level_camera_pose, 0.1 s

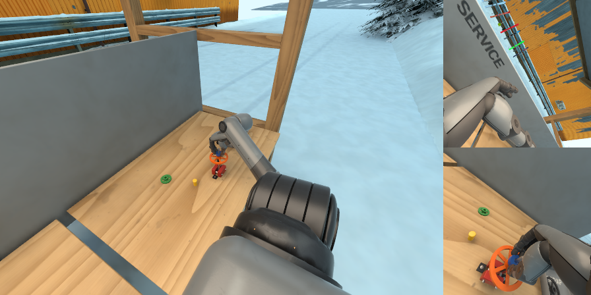R -18 558 620, 1 100 -1, -83 1 57, 19, tips 17 25 123, 25 60 125, 6 61 125, -14 43 56. L -577 77 -137, 18 -10 98, 93 -30 -20, 96, tips 17 13 122, 29 -106 123, 6 -107 125, -18 -107 121. Base. Head -62 41. Camera 706, 0 65 76, 100 0 0
R496640405501600499417501557019t500500500i500500500m500500500r500500500 L356519216518490598593470480096t500500500i500500500m500500500r500500500 B500500500 E500500

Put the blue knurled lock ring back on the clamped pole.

R496640406500600499454501589004t503520495i499489496m500488495
